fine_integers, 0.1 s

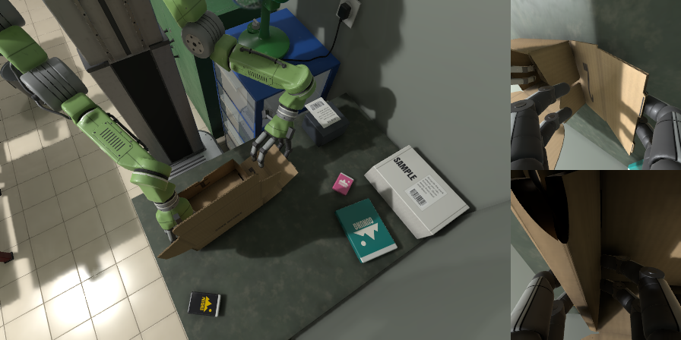R 516 -98 24, 45 -4 -89, -6 100 -7, 4, tips 18 -8 144, 18 11 142, -18 10 144, -18 -9 146. L 440 228 76, 32 -54 -78, 9 83 -54, 66, tips 18 41 147, 18 -41 147, -18 -41 147, -18 43 147. Base. Camera 726 -10 799, -35 23 -91, 51 86 2
51580,-9800,2440,-988,26726,-792,355,1844,-809,14431,1842,1147,14165,-1842,1023,14388,-1842,-893,14599,43954,22773,7598,-140,26834,-8200,6638,1837,4098,14701,1842,-4141,14677,-1842,-4074,14653,-1842,4270,14653,0,0,0

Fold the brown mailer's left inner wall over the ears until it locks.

51656,-9631,2459,-510,26445,-3241,0,1837,759,13493,1842,-199,13668,-1842,-1381,13091,-1842,1838,12939,44225,20395,10738,-100,26817,-8266,6639,1841,4102,14703,1842,-4119,14679,-1842,-4109,14674,-1842,4076,14688,15,-11,-1
